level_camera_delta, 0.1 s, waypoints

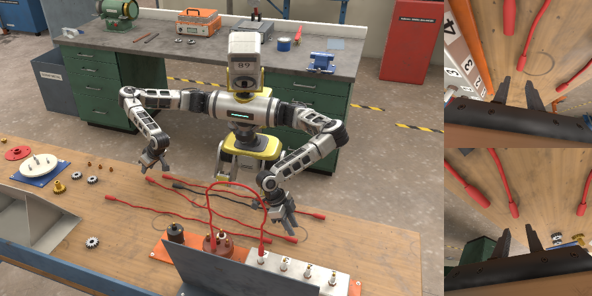R -350 999 1270, -41 86 29, -59 0 -81, 32. L 218 1000 915, 45 87 -21, 42 0 91, 32. Base. Camera 1070, -2 58 82, 100 3 0

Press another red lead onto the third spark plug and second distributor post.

R501502500499501499500 L500502500500500500500 B500500500
